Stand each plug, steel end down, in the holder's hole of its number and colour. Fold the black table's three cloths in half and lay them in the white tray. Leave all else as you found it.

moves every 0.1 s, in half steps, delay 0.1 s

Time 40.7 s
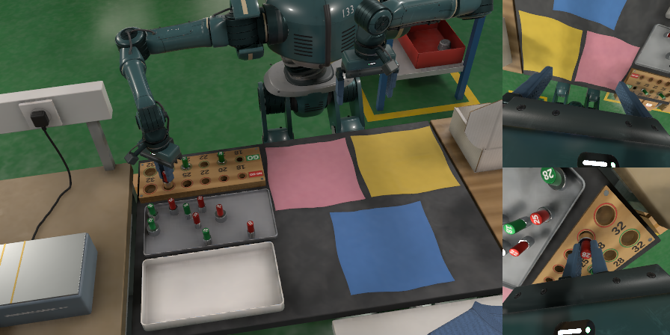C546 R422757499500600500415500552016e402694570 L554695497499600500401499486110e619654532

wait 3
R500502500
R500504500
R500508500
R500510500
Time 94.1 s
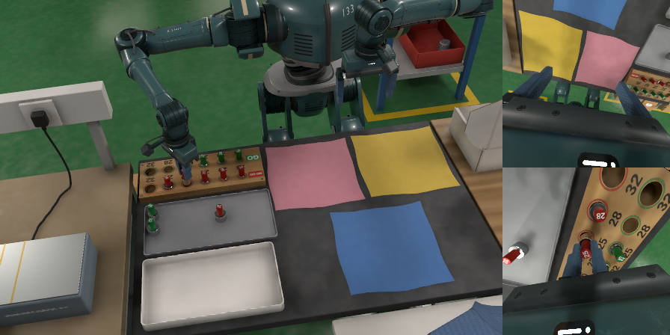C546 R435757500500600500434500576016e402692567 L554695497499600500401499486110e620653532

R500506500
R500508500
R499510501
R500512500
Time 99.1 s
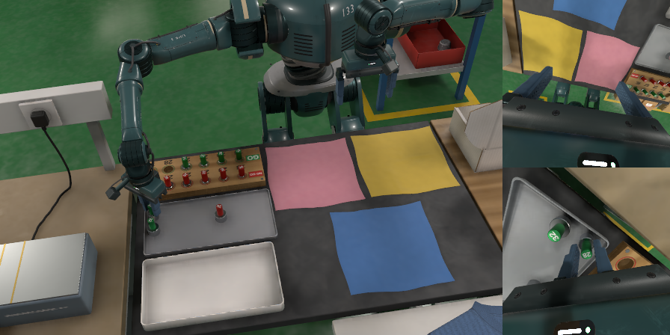C546 R413763474500600500418500557026e408690547 L554695497499600500401499486110e620653532

hold
R500500500500500500495
hold
R500500500500500500495
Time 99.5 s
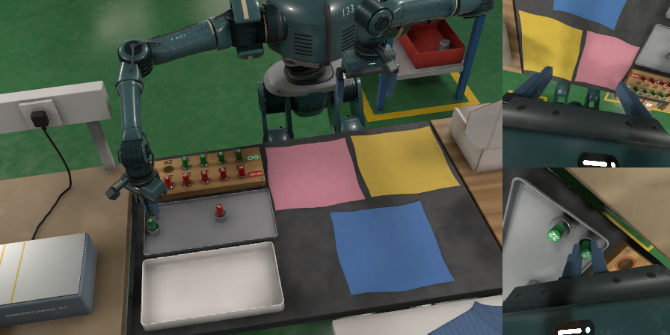C546 R413763474500600500418500557016e408690547 L554695497499600500401499486110e619653532

hold
R500498500500500500495
R500490500500500500504
R500478500
R500460500
R500446500
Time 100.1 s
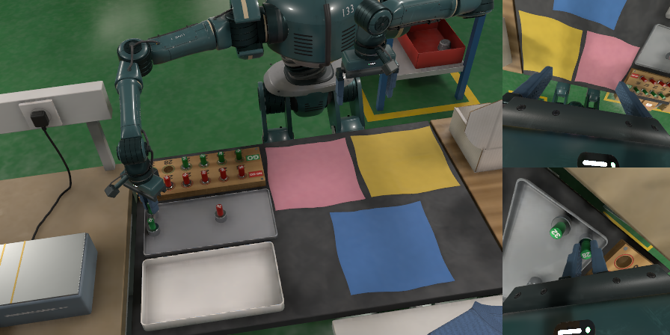C546 R413760474500600500418500557016e408689547 L554695497499600500401499486110e619653532

R502440504
R503444514
R507460539
R509476563
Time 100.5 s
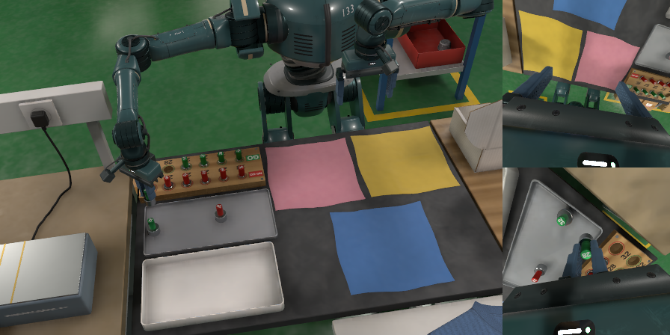C546 R414748477500600500418500557016e407688550 L554695497499600500401499486110e620653532

R511488582
R515496593
R515500596
R515500596e495530585
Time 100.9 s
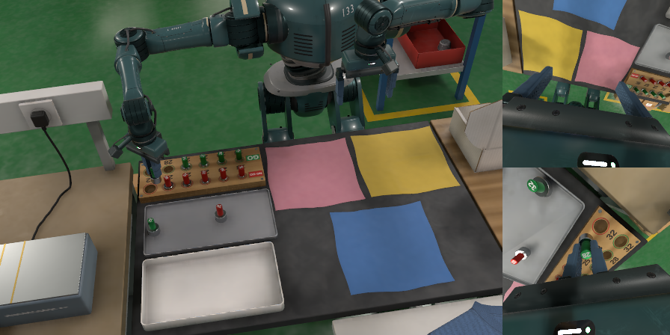C546 R416746495500600499418500557016e402691567 L554695497499600500401499486110e619653532

R515504590
R513510575
R507522551
R504532528
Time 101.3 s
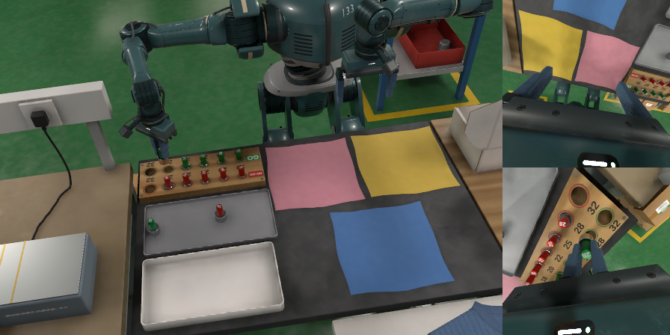C546 R419748513500600499418500557016e402697585 L554695497499600500401499486110e620653532

R503536511
R502538504
R500528500
R499518499
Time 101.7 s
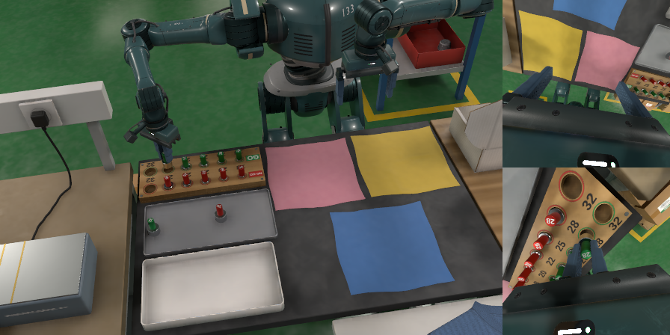C546 R420756515500600500418500557016e402697588 L554695497499600500401499486110e620653532

R500508500
hold
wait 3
R500500500
R500504500
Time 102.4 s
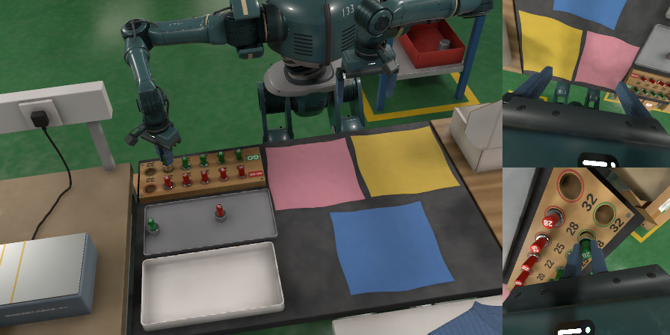C546 R420757515500600500418500557016e402697588 L554695497499600500401499486110e620653532

R499506501
R499508501
R500510500
R500510500e501508496
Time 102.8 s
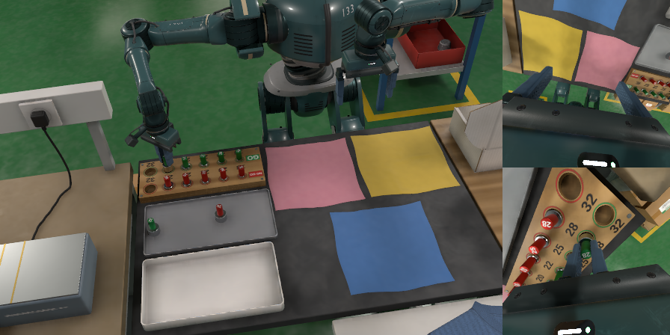C546 R419759515500600500418500557016e402697588 L554695497499600500401499486110e620653532

R500510500
R500512500
R500512500
R500508500
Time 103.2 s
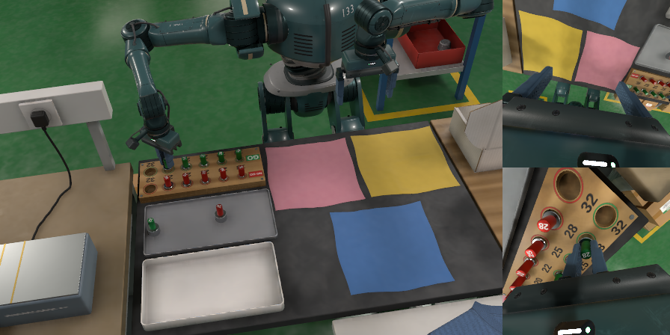C546 R419761515500600500418500557016e402698588 L554695497499600500401499486110e619654532

R500504500
hold
hold
R500500500500500500524
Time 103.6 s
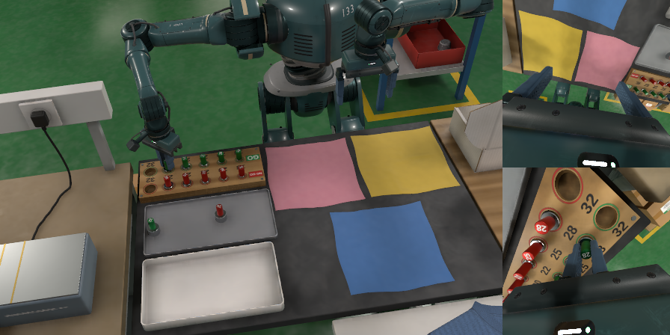C546 R419762515500600500418500557016e402698588 L554695497499600500401499486110e619654532

hold
hold
hold
hold
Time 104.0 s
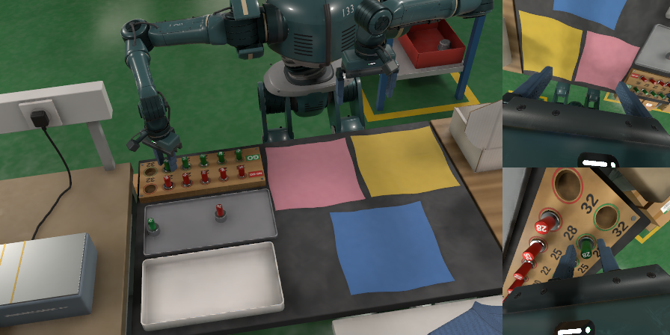C546 R419762515500600500418500557040e402698588 L554695497499600500401499486110e619654532

hold
R500498500
R500490500
R500480500
R501462499
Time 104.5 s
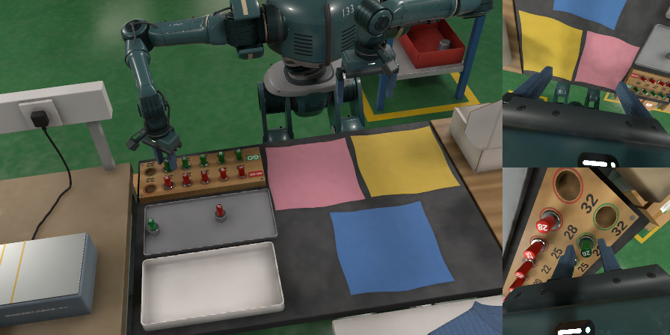C546 R419761515500600500418500557040e402698588 L554695497499600500401499486110e619654532

R504450496
R514452485497506503500
R526464469497510506500
R541480450496516507500
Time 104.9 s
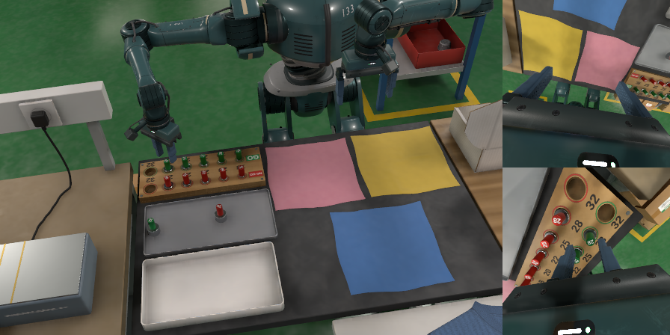C546 R421751513499600499420500559040e402697587 L554695497499600500401499486110e619654532

R554494436492522509500
R563500430492524509500
R564502428492524509500
R564502428490526510500
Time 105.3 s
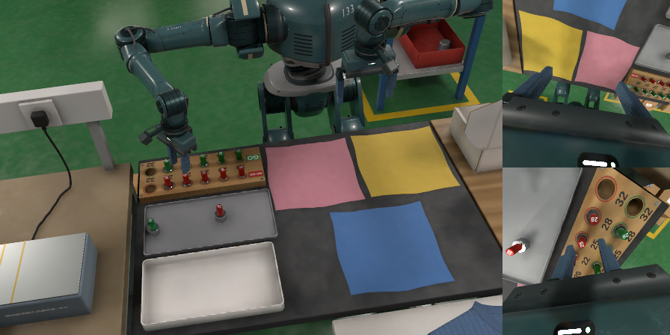C546 R434750499492600495430498572040e402693570 L554695497499600500401499486110e619654532

R563502430490526510500e530474400
R563500430492524509500e537468401
R561498428490524510500e545476402
R560502430490524510500e552480409
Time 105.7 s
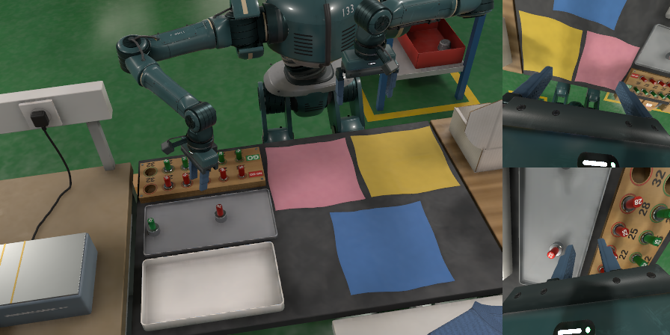C546 R447750483482598491445498584040e408686548 L554695497499600500401499486110e619653532

R556508437490522507500e552488420
R541512453493516504500e540498445
R527522471497510503500e530502462
R512532487497504503500e515510481
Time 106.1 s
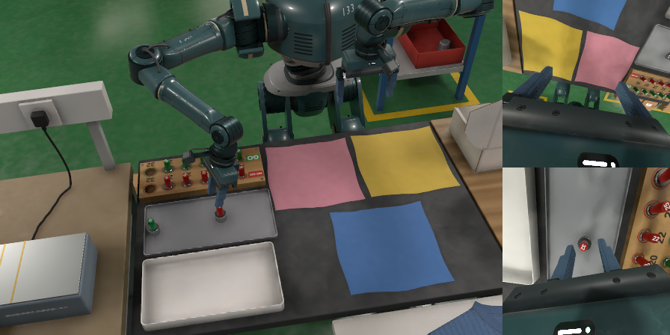C546 R458752471475596489458499591040e419684530 L554695497499600500401499486110e620653532

R504536496e508508491
R499538501
R499534501
R500526500
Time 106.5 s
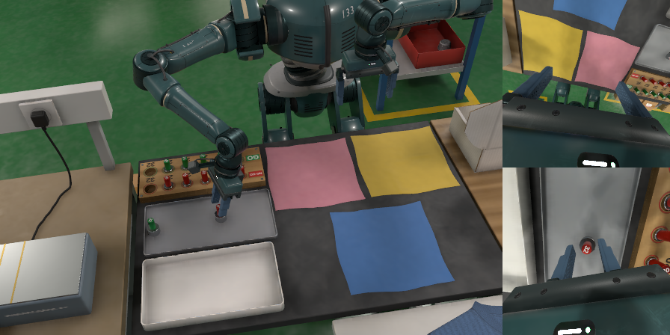C546 R459760470474596489459500591040e422686527 L554695497499600500401499486110e619654532

R500518500
hold
hold
hold
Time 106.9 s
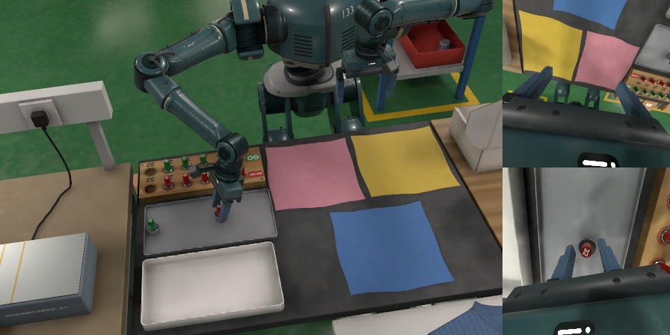C546 R459763470474596489459500591040e422687526 L554695497499600500401499486110e619654532

R500500500501500499495
hold
R500500500500500500495
hold
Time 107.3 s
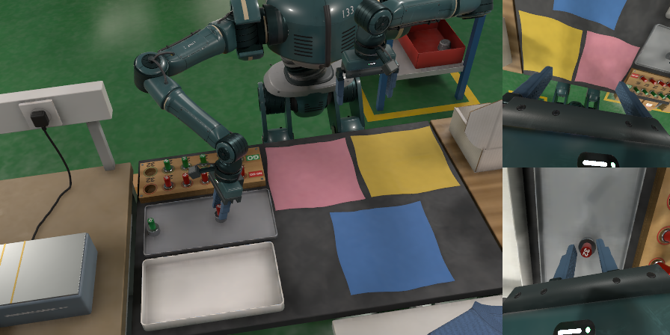C546 R459763470475596489459500591031e422687526 L554695497499600500401499486110e619654532

R500500500500500500495
hold
R500500500500500500495
hold
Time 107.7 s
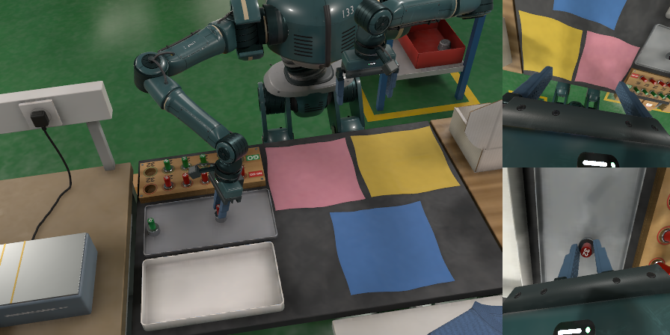C546 R459763470475596489459500591021e422687526 L554695497499600500401499486110e619654532

R500500500500500500495
hold
R500500500500500500495
hold
R500500500500500500495
R500500500500500500504
R500496500
R500486500
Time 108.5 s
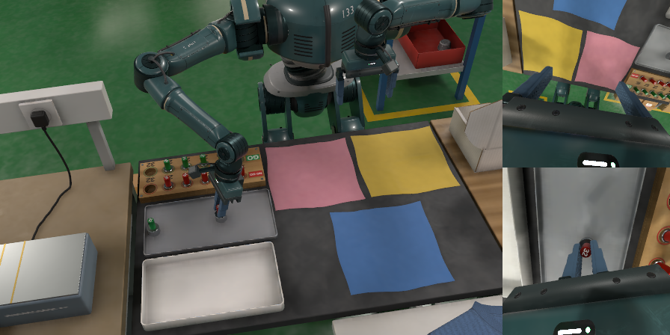C546 R459763470475596489459500591016e422687526 L554695497499600500401499486110e619654532

R500470500
R500454500
R499444501
R496440502
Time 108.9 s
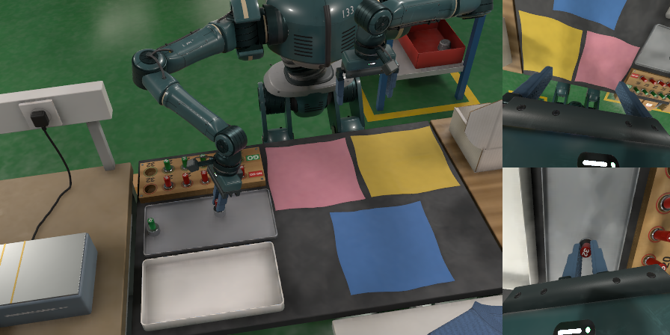C546 R459755470475596489459500591016e421686527 L554695497499600500401499486110e619654532

R481450509
R461466521
R443480529
R428492537
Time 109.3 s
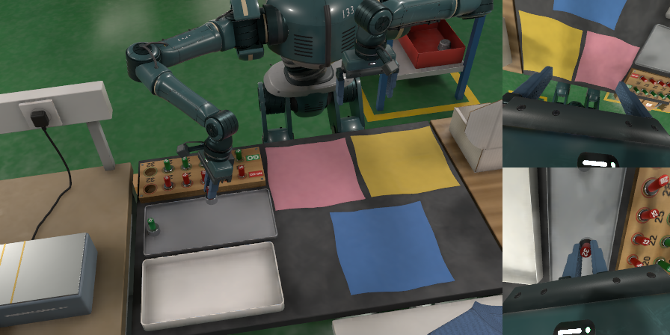C546 R453746473475596489459500591016e417683533 L554695497499600500401499486110e619654532

R419498540
R418500541e460512575
R419498543
R419498543
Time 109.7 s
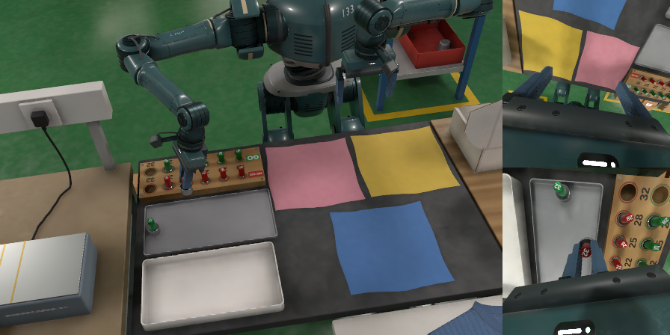C546 R435745482475596489459500591016e408686548 L554695497499600500401499486110e619654532

R418500541
R418498541
R422502540
R432506535
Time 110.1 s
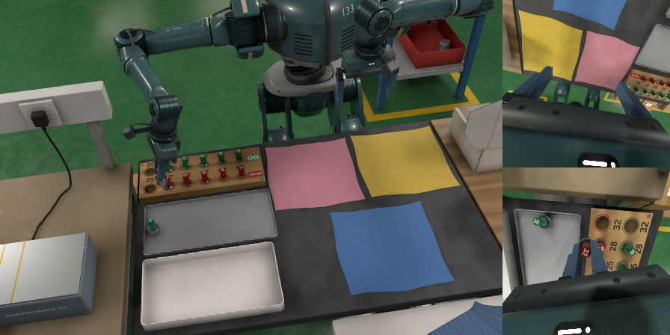C546 R417746492475596489459500591016e403691565 L554695497499600500401499486110e620653532

R449514526
R472526515
R488534508
R497536503
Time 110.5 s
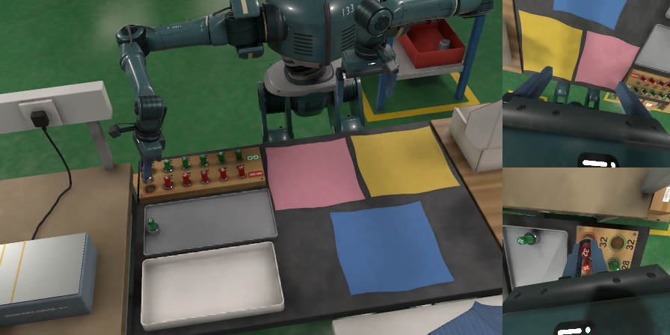C546 R408750497475596489459500591016e402694575 L554695497499600500401499486110e620653532

R500532500e501506499
R501522499
R501510499
hold
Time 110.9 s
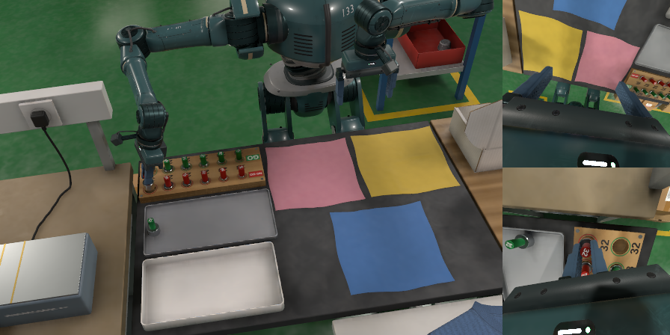C546 R408756496475596489459500591016e402694574 L554695497499600500401499486110e620654532

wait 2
R500500500
hold
R499502501
R499504501
R499506501
